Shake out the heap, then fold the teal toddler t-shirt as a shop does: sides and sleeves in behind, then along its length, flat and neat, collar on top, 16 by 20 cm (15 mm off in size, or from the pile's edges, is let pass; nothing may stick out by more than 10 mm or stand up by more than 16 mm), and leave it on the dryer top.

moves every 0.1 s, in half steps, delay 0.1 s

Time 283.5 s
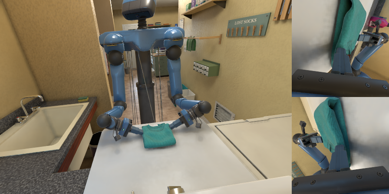C523 R485631412587549510451587498000e440620484 L526630419413548491452412492000e555621499

R512504502 L487506500
R510504503 L490506500
R506502502 L496504499
hold
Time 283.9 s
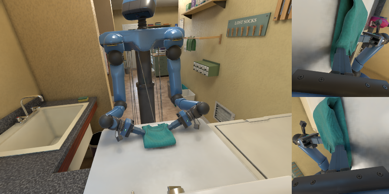C523 R487632412587549510451587498000e441621484 L524631419413548491452412492000e554621499

hold
R500500500
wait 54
R503500500 L496500499
R507500501 L493500499
R507502501 L493502499
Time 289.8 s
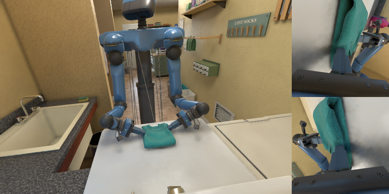C523 R488632412587549510451587498000e441621484 L523631419413548490452412492000e554621499

R504502501 L494502501
R502504501 L497504500
R502506501 L500506500
hold
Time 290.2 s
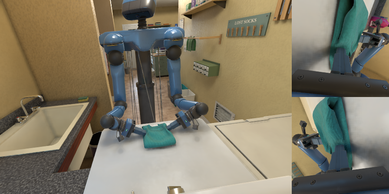C523 R489633412587549510451587498000e441621485 L522632419413548491452412492000e554621500

hold
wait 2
R497496500 L503496500
R494490498 L504490501
R488486498 L512488502
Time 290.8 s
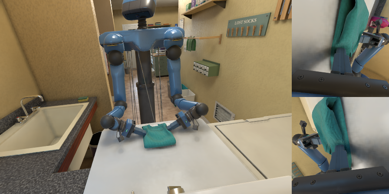C523 R489633412587549510451587498000e441621485 L522632419413548491452412492000e554621500

R483486499 L519486502
R476484498 L523484503
R473482496 L527482504
R474484497 L526484506
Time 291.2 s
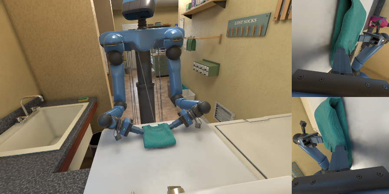C523 R485629412587549509451587498000e440620484 L526629419413548490452412492000e555621499

R477486497 L520486503
R486492499 L512492502
hold
hold
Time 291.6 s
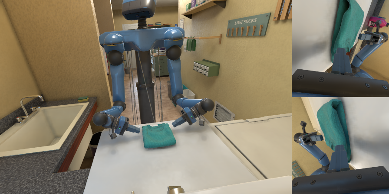C523 R480627411587549509451587498000e439620482 L531627420413548490452412492000e556621497

hold
R503500487 L503500484
R506502474 L504502470
R507506469 L502506463
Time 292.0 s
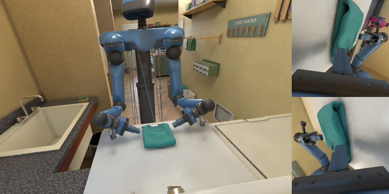C523 R480627410587549510451587498000e439620481 L531627417413548491452412492000e556620496

R508506471 L499506466
R511506480 L493506477
R513506490 L490506487
R514506498 L488506496
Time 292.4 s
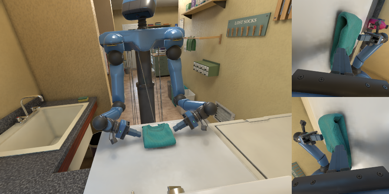C523 R483628404587549510451587498000e439618476 L530628411413548491453412492000e558619491

R513506503 L487506500
R513508503 L487508500
R514508501 L487508497
R513508500 L487508497
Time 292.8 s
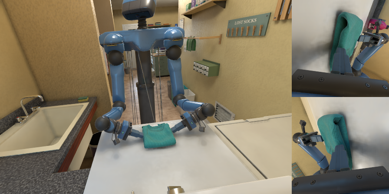C523 R486630404587549510451587498000e440618476 L527630411413548491452412492000e557619491

R512506502 L487506500
R510504503 L487504500
R510504503 L490504500
R509504502 L493504499
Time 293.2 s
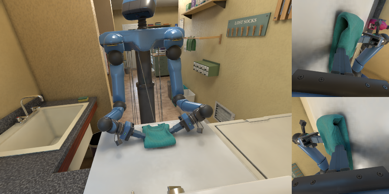C523 R488631404587549510451587498000e441619477 L524631410413548491452412492000e556619491

R507502501 L494502498
R503504500 L496504499
R500506500 L498506499
L500504500
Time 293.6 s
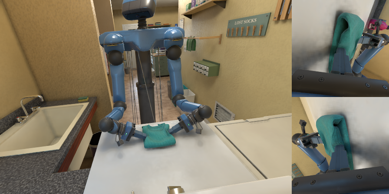C523 R489632404587549510451587498000e441619477 L523632410413548491453412492000e555619492

hold
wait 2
R497496500 L502494501
R494490501 L506490502
R488488498 L512488502
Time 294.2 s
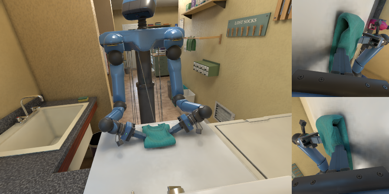C523 R489632405587549510451587498000e441619477 L524632410413548491452412492000e555619492

R483486496 L519486502
R480484497 L523484503
R477482497 L524482502
R478482492 L524482496
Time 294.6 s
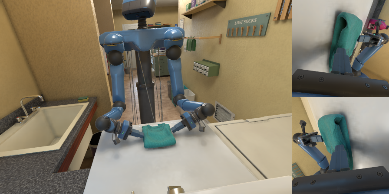C523 R485629404587549510451587498000e440618476 L528629411413548490452412492000e557619491

R482484488 L519486492
R489492491 L511492493
hold
hold
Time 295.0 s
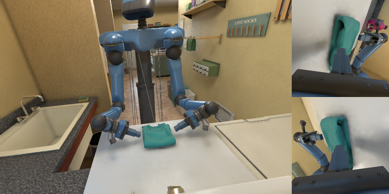C523 R482626402587549510451587498000e439617474 L531626409413548491452412492000e558618488

hold
R509490489499500504500 L497490482501498496500
R517482475499500507500 L493484464502500491500
R522486466498500509500 L488488457500500490500
R525496466498500512500 L484496456500500490500
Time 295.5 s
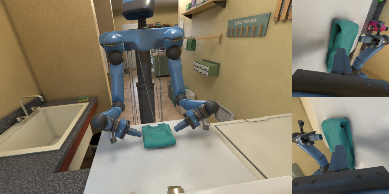C523 R483624400585551509449586497000e439616471 L531624405414551491450414492000e559617484

R528500471498500512500 L480500458502500488500
R530502475498500509500 L479502463502500488500
R522512482498500506500 L483510473
R512522489 L490520484
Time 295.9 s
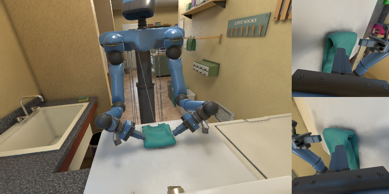C523 R489624393581558509442582496000e442613464 L526624396419558491443418491000e558613476

R507522495 L495522493
R503520500 L498520499
R502516501 L499516502
R502512501 L499512502
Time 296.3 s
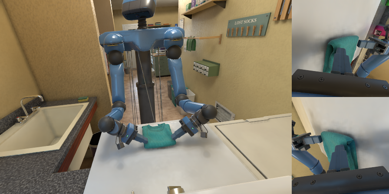C523 R491629391580559509441581496000e443613464 L525629394419558491442419491000e557613475

R500508500 L500510500
R500506500 L500506500
R500504500 L500502500
hold
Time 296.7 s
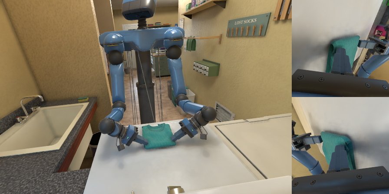C523 R491631391580559509441581496000e443614464 L525631394419558491442419491000e557613476

hold
R500498500
R500492500 L500492500
R500484500 L502484501
R497476500 L503476500
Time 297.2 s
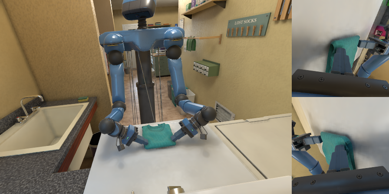C523 R491631391580559509441581496000e443614464 L525631394419558491442419491000e557613476

R497472500 L503474500
R497474500 L503476503
R497480500 L503480503
L500488500
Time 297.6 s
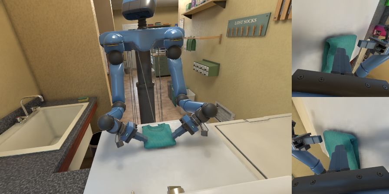C523 R491626391580559509441581496000e443613463 L525626394419558491442419491000e558613475

hold
L499500502
hold
R499498502 L502498504
R488496508501500498500 L509498517499500502500
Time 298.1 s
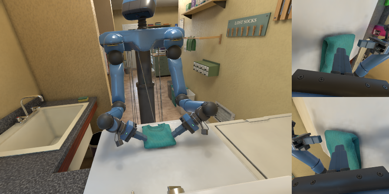C523 R491624391580559509441581496000e443613463 L525624394419558491442419491000e558612475

R478496515501500496500 L515498535499500504500
R474498520502500494500 L516496544499500504500
R475498521502500494500 L516496544499500504500
R478498524499500494500 L512498543499500507500
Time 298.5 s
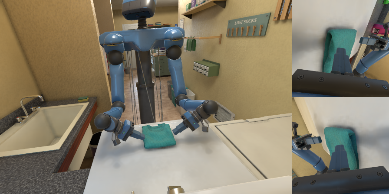C523 R487624394582557509443582497000e441614465 L528624400418557491444418491000e558615480

R481500523499500494500 L509502543499500507500
R484506526501500493500 L506506543499500507500
R486510527502500494500 L505510545499500507500
R489512530502500494500 L503512544499502507500
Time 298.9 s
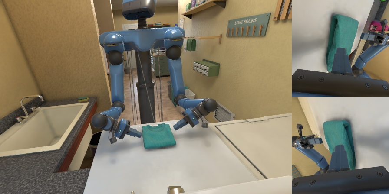C523 R483624399585553509447585497000e439616470 L531624410415552490448415492000e558618488

R491516531501500493500 L500516541501502506500
R499520530 L493520538500500503500
R507522526 L485522534500500503500
R512518517 L485518519
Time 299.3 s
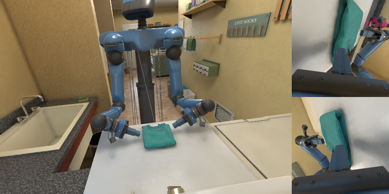C523 R481628406587549509451587498000e439619477 L531628419413549490452413492000e556621497

R514512508 L483512505
R516506503 L484508497
R514504501 L487506497
R513504500 L488504498
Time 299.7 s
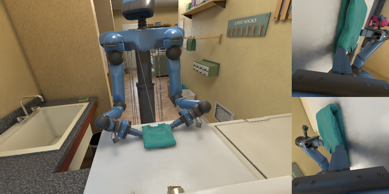C523 R484631408587549509451587498000e440620480 L527631421413548490453412492000e554621501

R513502503 L487502500
R513502503 L486500499
R513502503 L486500499
R513502503 L487502497
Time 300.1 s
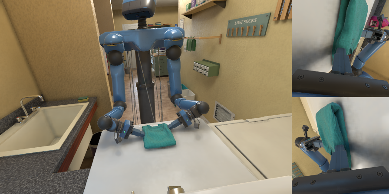C523 R487632408587549509451587498000e441620481 L524632421413548490453412492000e554622501

R512502502 L488502498
R507504501 L493504499
R503504500 L497504500
hold
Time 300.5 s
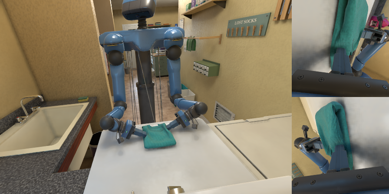C523 R489632409587549509451587498000e441620481 L522632421413548490453412492000e553622502

R500500500 L500502500
hold
hold
hold
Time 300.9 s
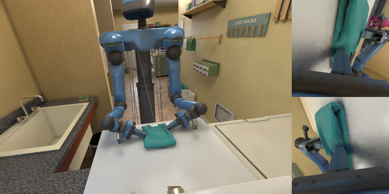C523 R489633409587549509451587498000e441620481 L522633421413548490453412492000e553622502

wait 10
R500496500 L502494501
R497492500 L503490500
R493488499 L507488498
R488486498 L512486497
R481484498 L520482498
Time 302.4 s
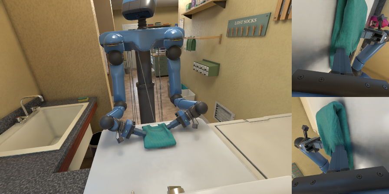C523 R489631409587549509451587498000e441620481 L522631420413548490453412492000e553622501

R477482497 L524482499
R473482496 L527484498
R471486497 L530486498
R476490498 L527490498
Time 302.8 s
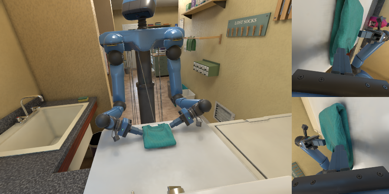C523 R484628408587549509451587498000e440619479 L528627420413548490453412492000e555621499

R481492498 L520492498
R490496500 L510496498
hold
hold
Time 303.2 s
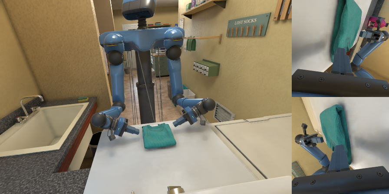C523 R480626408587549509451587498000e439619478 L532626419413548490453412492000e556621497

R500500500
R500498500501500498510 L502498501500498500510
R496490502501506498508 L504490501502494501508
R490480502504512498519 L508480499503488503519
R485470506505520497500 L513470500505480504500
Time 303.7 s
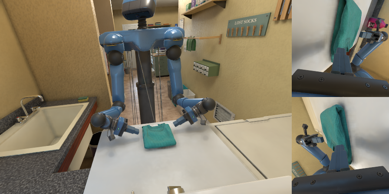C523 R479625408587548508452587499000e438619479 L532625419413548489453412490005e556621497

R482464506505524497531 L517462501505476504521
R479460507505526497500 L520458501503474505500
R479458507507526495535 L520458501505474507518
R479458507507526495500 L523456500505474507500
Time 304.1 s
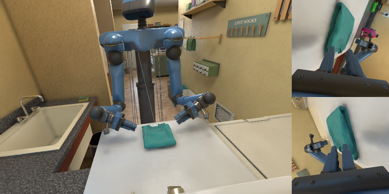C523 R475618409589546495454588511021e438621484 L536617419415546476458411480031e556621501

R478456505507526495517 L523456500505474507511
R475454506507526495500 L523456503505474507500
R475454506507526495511 L523454506505474507510
R475454506507526495500 L523452506505474507500
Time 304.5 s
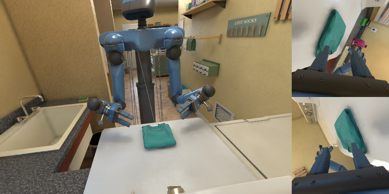C523 R470608410588544479461589524053e438622489 L541608419419543461468411469053e556622504

R474452507505526494511 L525452507505474507511
R472450506505524494500 L527452508505476507500
R473452504505524497505 L527454508504476508505
R479462504505520497500 L521462506503480505500
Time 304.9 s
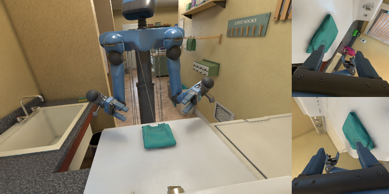C523 R464597412584541464471589535075e437622492 L547597421426541447479411460075e556622505

R485474503503514497500 L513474506502486504500
R492486501 L507486503
hold
hold
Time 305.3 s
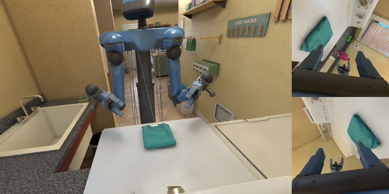C523 R461591412580541456477589540080e437622492 L550591422431540439487411456080e557622505

hold
hold
hold
hold
